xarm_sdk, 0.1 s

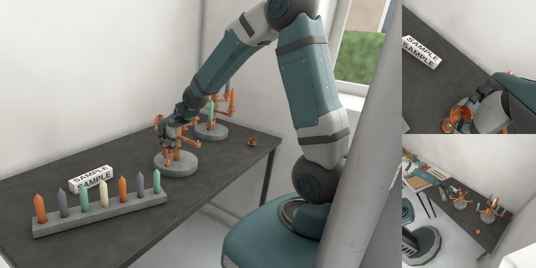R 570 41 913, 0 0 -100, 100 5 0, 11, tips 15 29 124, 16 67 125, 7 44 63. Base. Camera -144 509 1342, 69 -60 -40, -63 -77 7
arm.set_servo_cartesian([570.2, 40.8, 912.8, 179.9, 0.1, 93.0])
arm.set_gripper_position(100)
arm.move_thumb(15.4, 29.2, 124.2)
arm.move_index(15.8, 66.7, 125.2)
arm.move_middle(6.8, 44.5, 62.7)
base.move(0.0, 0.0, 0.0)

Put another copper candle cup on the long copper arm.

arm.set_servo_cartesian([566.4, 39.3, 908.7, 179.9, 0.0, 93.0])
arm.set_gripper_position(0)
arm.move_thumb(16.3, 41.1, 121.1)
arm.move_index(16.6, 56.8, 123.0)
arm.move_middle(6.8, 44.0, 63.0)
base.move(-0.2, 0.0, 0.0)
